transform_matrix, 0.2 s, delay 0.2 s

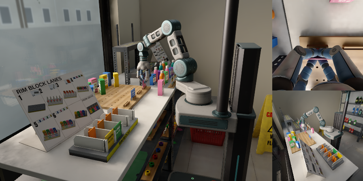R 482 -313 948, 0 0 -100, 72 70 0, 3, tips 0 -10 157, 10 0 157, 0 12 156, -12 0 157. Base. Camera 5 1202 1395, 32 -89 -31, -94 -33 -4
matrix: -0.697 0.717 0.001 0.482 0.717 0.697 0.002 -0.313 0.000 0.002 -1.000 0.948; gripper: 0.003; thumb: 0.000 -0.010 0.157; index: 0.010 0.000 0.157; middle: 0.000 0.012 0.156; ring: -0.012 0.000 0.157
base: 0.000 0.000 0.000

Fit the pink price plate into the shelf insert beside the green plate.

matrix: -0.698 0.716 0.001 0.480 0.716 0.698 0.002 -0.301 0.000 0.002 -1.000 0.990; gripper: 0.000; thumb: 0.000 0.018 0.137; index: -0.027 0.000 0.124; middle: 0.000 -0.026 0.125; ring: 0.026 0.000 0.126
